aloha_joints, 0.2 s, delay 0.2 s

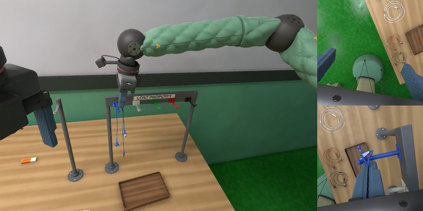R joints 123 35 -123 81 -62 72 -1, 932 -233 410, 14 10 -99, 61 -79 0, 1. L joints 123 33 -105 82 -64 97 -133, 850 163 557, 0 0 -100, 0 -100 0, 110. Torso joints 696. Camera 628 247 774, 27 -80 -54, -92 -38 9
[2.143, 0.567, -1.833, 1.427, -1.116, 1.693, -2.314, 1.00, 2.141, 0.605, -2.155, 1.420, -1.084, 1.251, -0.015, 0.00, 0.696]

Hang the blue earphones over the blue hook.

[2.143, 0.567, -1.833, 1.427, -1.116, 1.693, -2.315, 1.00, 2.120, 0.623, -2.158, 1.411, -1.099, 1.242, -0.037, 0.00, 0.696]
